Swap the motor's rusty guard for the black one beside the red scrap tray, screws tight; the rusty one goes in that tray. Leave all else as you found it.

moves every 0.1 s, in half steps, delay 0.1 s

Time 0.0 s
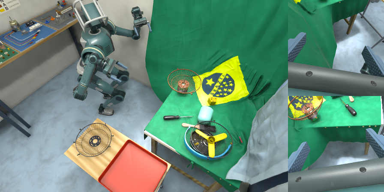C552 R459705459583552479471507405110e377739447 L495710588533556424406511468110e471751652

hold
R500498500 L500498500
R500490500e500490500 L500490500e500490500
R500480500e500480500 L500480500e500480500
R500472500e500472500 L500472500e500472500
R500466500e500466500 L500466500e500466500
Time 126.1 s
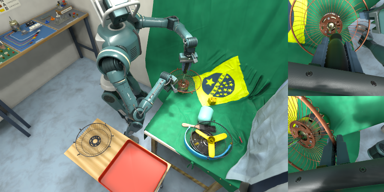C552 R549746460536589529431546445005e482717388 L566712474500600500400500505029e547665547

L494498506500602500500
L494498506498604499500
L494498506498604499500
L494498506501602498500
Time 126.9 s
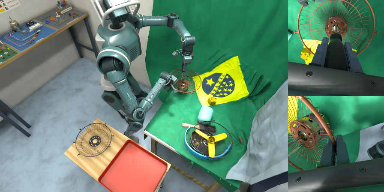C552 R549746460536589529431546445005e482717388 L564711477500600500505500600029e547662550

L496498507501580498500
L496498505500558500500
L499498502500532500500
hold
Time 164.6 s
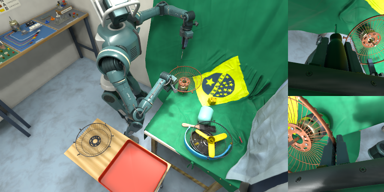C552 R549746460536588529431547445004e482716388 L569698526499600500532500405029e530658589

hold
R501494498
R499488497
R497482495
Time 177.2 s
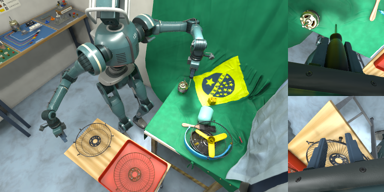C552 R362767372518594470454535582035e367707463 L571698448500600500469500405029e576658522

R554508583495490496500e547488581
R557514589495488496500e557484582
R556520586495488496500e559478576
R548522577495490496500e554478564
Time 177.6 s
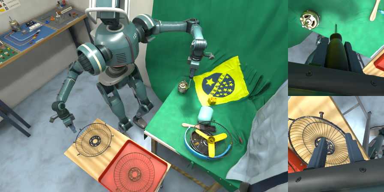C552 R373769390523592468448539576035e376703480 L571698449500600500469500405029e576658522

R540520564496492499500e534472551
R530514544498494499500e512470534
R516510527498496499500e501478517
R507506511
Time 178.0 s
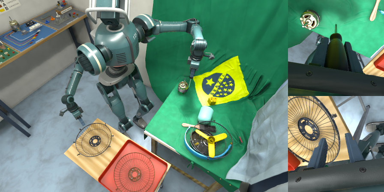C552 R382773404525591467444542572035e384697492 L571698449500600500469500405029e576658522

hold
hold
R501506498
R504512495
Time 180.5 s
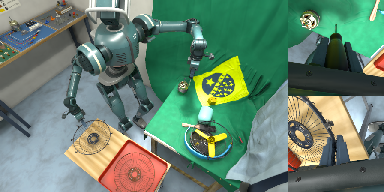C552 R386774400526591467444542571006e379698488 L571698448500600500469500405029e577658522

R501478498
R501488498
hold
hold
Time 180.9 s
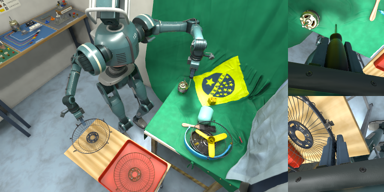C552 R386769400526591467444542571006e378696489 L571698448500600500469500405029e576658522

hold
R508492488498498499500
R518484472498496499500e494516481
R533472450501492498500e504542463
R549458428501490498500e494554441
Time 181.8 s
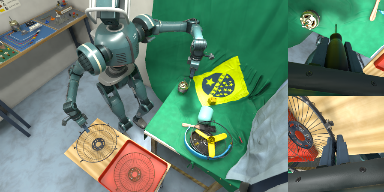C552 R402757378530591472436541565006e373709468 L571698449500600500469500405029e576658522

R592434413497480497500e481516348
R591434423497480497500e494508355
R589434435497480497500e510502362
R590434446499480497500e524498371
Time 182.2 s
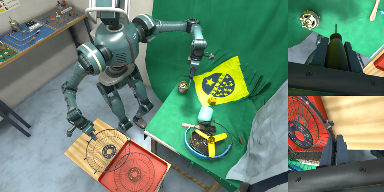C552 R422742359534591477427541554006e369715435 L571698448500600500469500405029e576658522

R588436458499480497500e529490381
R589440468497480497500e535484394
R589452479497480497500e539482408
R587466491499480497500e545486422
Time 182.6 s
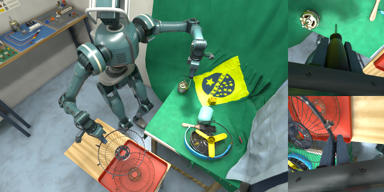C552 R441728349537591482419541542005e374713408 L571698448500600500469500405029e576658522

R588480502499480496500e549494442
R589490513499480496500e553498454
R589496525499480497500e552504465
R587500537499480497500e555510474
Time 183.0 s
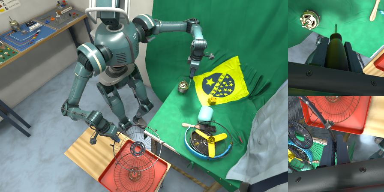C552 R460723349539591488413541529005e385710394 L571698448500600500469500405029e577658522

R587498548499480496500e559514482
R586496558499480496500e558510484
R586498571499480496500e556506485
R585498581499480496500e558506490
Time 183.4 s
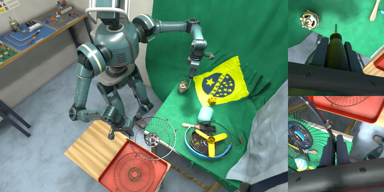C552 R479723360540591494410541516005e397712388 L571698448500600500469500405029e577658522

R584496591499480496500e559500486
R584496602501480496500e568504491
R582498609501480498500e580514506
R577496612501482498500e579504503
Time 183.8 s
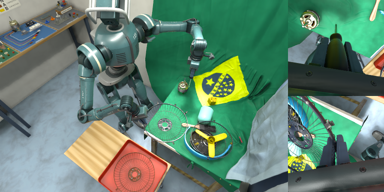C552 R498723379541591500409541502005e411713385 L571698448500600500469500405029e577658522

R563496603501484496500e568500504
R549498586501488496500e559506513
R534498562501492496500e543508516
R522498537501494498500e525504513
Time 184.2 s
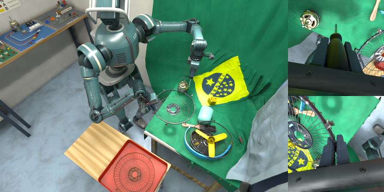C552 R512723402541591504409541491005e427715387 L571699449500600500469500405029e577658522

R509498518
hold
hold
hold
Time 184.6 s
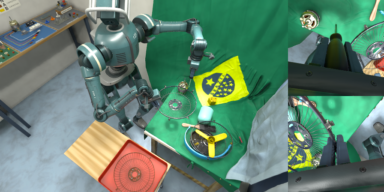C552 R514723407541591506409541489005e431715389 L571698448500600500469500405029e576658522

R500500500501500498500 B500500503
B500500512
B500499525
R500498500501500498500 B501499538
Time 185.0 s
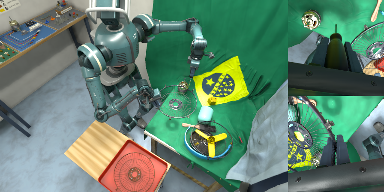C552 R516723408541591507410541487005e432715389 L572698451500600500472500404029e576658524

B501498549
B501498558
B501498566
B502498571
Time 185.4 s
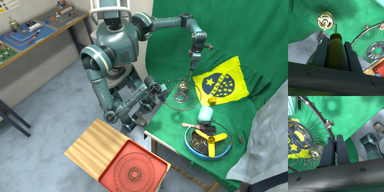C552 R527723419539591513413541473005e446715386 L576698470500600500487500401029e569658541

B502498574
B502498574
B501498573
B501498568
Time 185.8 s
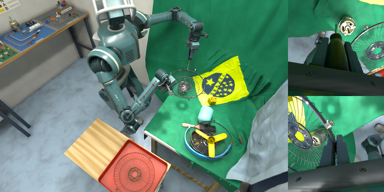C552 R541723437535591522421541454005e469715387 L576698498500600500510500401029e554658565

B501498562
B501498554
B501498544
B501499532
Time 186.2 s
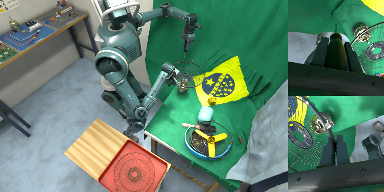C552 R548723454530591528431541440005e487715391 L571698520500600500528500404029e536658583

B500500519
hold
hold
hold
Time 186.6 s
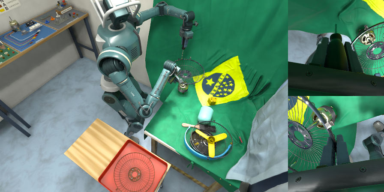C552 R549723458529591529434541437005e493715394 L569698526500600500533500406029e529658588

hold
hold
R500502500
R500508500500500500500
R502516501
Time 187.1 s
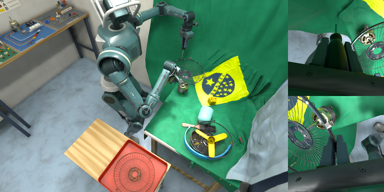C552 R549723458529591529434541437005e493715394 L569698525500600500533500405029e530658588

R502520501497500501500
R500520500
R501516503
R500522500
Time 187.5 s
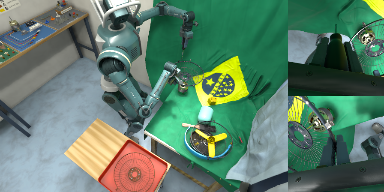C552 R549728458528592528434539436005e492716394 L569698525500600500533500405029e530658588

R500530500
R500540500
R499546502
R498544499500500500500
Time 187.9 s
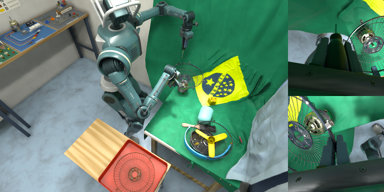C552 R550734458528592528434539436005e489717393 L569698525500600500533500405029e530658588

R498536499
R500526500
R500516500
R500506500501500498500
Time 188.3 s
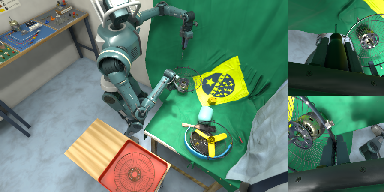C552 R549743458527592527433539436005e485719392 L569698525500600500533500405029e530658588

hold
hold
R499502502
R501506503
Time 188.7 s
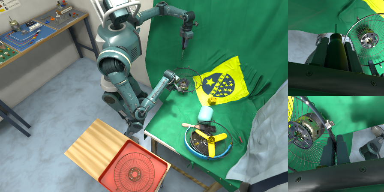C552 R549744458528592527434539436005e485719392 L569698525500600500533500405029e530658588

R502508501
R500508500
R500508500
R500506500
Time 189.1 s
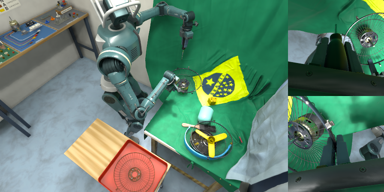C552 R550746458528592527434539436005e484719392 L569698525500600500533500405029e530658588

hold
hold
R500498500500500500500
hold
hold
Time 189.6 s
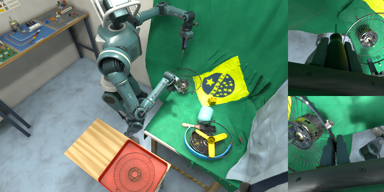C552 R550747458527592527433539436005e484719392 L569698525500600500533500405029e530658588

hold
hold
R499500497
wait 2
R500498500
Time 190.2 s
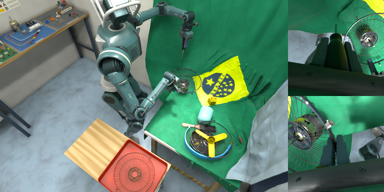C552 R550747458527592527433538436005e484719392 L569698525500600500533500405029e530658588

hold
hold
R500498500503502499500
hold
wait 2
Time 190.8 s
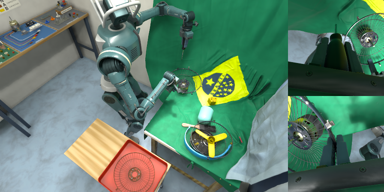C552 R549747458528592527433539437005e484719392 L569698525500600500533500405029e530658588

hold
R500500500500500500515
hold
hold
hold
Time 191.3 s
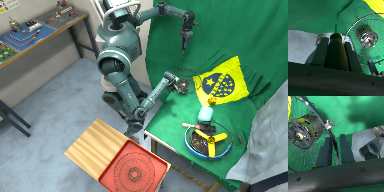C552 R550747458527592527433538437020e484719392 L569698525500600500533500405029e530658588

R500500500
hold
R500498500
R498496499
R497488497e499502504
R494478492
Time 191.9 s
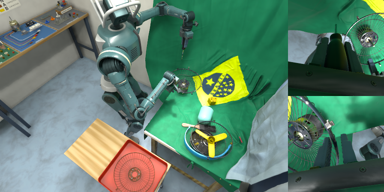C552 R549746458528592527433539437020e484719392 L569698525500600500533500405029e530658588

R491466491
R487456487
R486456485
R489464484499502502500
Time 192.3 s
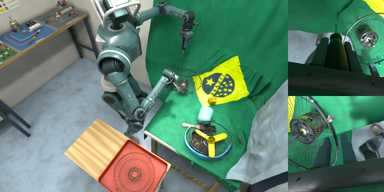C552 R547739456528592527433539437020e484718391 L569698525500600500533500405029e530658588

R492474474499504502500
R491484457501508504500
R488494435500514506500
R485498413501520511500e458488454
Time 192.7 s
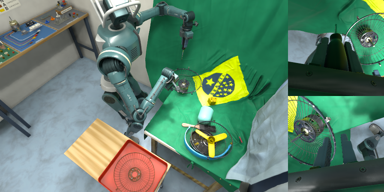C552 R545733450527593526430538439020e484716386 L569698525500600500533500405029e530658588

R480502394500524513500e444482446
R475506380500526513500e434472438
R468508374500528513500e427466436
R464510374499530515500e425462441
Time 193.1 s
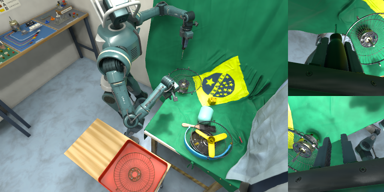C552 R541733427523595522418532453020e472712374 L569698525500600500533500405029e530658588

R463514378500530513500e424456449
R460516379500530513500e422454457
R453520381498530512500e423452464
R450522384498530512500e427454473
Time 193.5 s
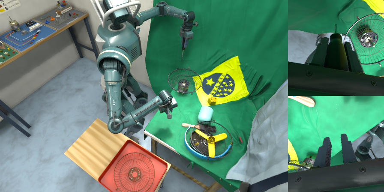C552 R533736400519597518406523473020e454703363 L569698525500600500533500405029e530658588

R447524387498530512500e429462485
R442528388496530511500e436472496
R437532391496530511500e439482505
R435532392496530511500e446492511
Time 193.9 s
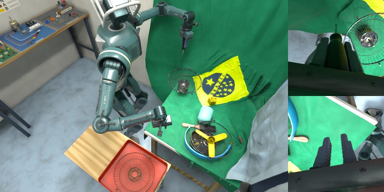C552 R521741374514598514401515495020e439694359 L569698525500600500533500405029e530658588

R430536394494530511500
R427540398494532511500
R423544401494532511500
R418546403494530511500
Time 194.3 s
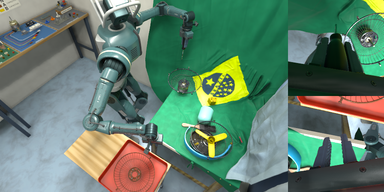C552 R507749351509599509402507518020e427693362 L569698525500600500533500405029e530658588

R415550406495530509500
R412552410495530509500
R418552418493528508500
R428550432494524506500
